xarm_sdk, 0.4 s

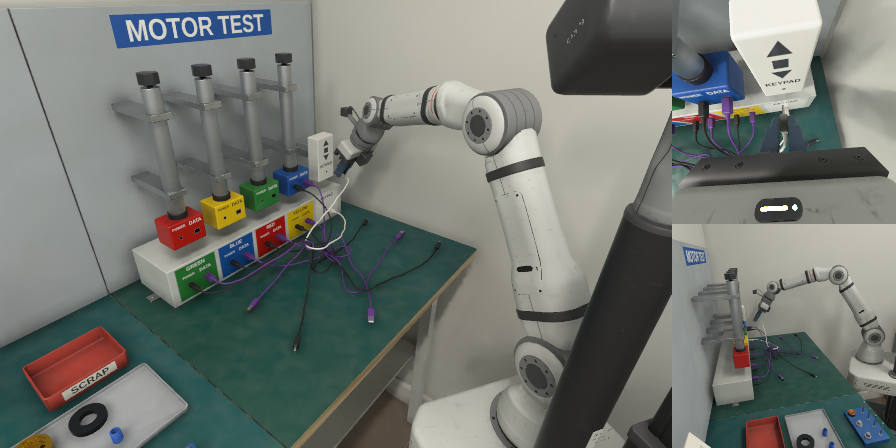R 748 148 184, 49 28 -82, 49 -87 0, 11. Base. Camera -269 484 616, 83 -26 -49, -30 -95 0
arm.set_servo_cartesian([747.6, 148.4, 184.1, 180.0, -34.5, 29.2])
arm.set_gripper_position(82)
base.move(0.0, 0.0, 0.0)

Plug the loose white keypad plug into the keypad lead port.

arm.set_servo_cartesian([758.0, 150.2, 180.6, 179.7, -33.3, 31.2])
arm.set_gripper_position(0)
base.move(0.2, 0.0, 0.0)
